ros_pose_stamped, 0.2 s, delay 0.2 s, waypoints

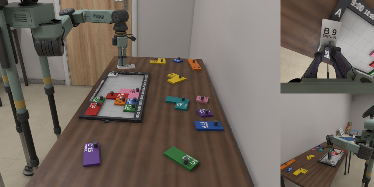R 522 215 81, 0 -1 -100, 45 -89 0, 12. Base. Camera 764 -1048 517, -9 89 -44, 99 11 1
pose: {position: {x: 0.5222, y: 0.2148, z: 0.0809}, orientation: {x: 0.973, y: 0.229, z: 0.000, w: 0.002}}
gripper: {position: 0.0116}
base: {forward: 0.0000, left: 0.0000, turn_left: 0.000}

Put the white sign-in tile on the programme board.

pose: {position: {x: 0.5281, y: 0.1836, z: 0.0748}, orientation: {x: 0.996, y: 0.089, z: -0.001, w: 0.004}}
gripper: {position: 0.0000}
base: {forward: -0.0005, left: 0.0002, turn_left: 0.000}
